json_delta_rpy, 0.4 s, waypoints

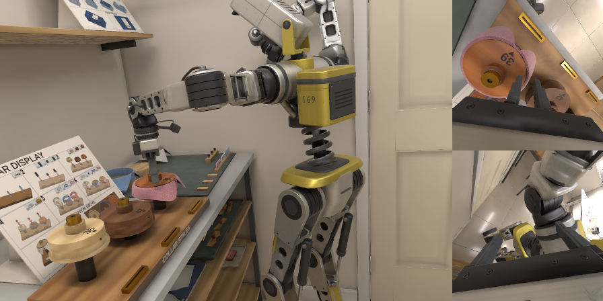R 176 -160 392, -73 -24 -64, -69 19 70, 110. L 175 502 149, -6 2 -100, -90 44 6, 23. Base. Camera -726 938 467, 76 -60 -26, -64 -76 -11

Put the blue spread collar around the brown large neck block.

{"right": {"position": {"x": -0.2, "y": -0.2, "z": 0.1}}, "left": {"position": {"x": 64.0, "y": -3.7, "z": 42.8}, "rotation": {"roll": -1.1, "pitch": -2.3, "yaw": 1.2}, "grip": 0.24}, "base": {"forward": -0.1, "left": 0.0, "turn_left": 0.0}}
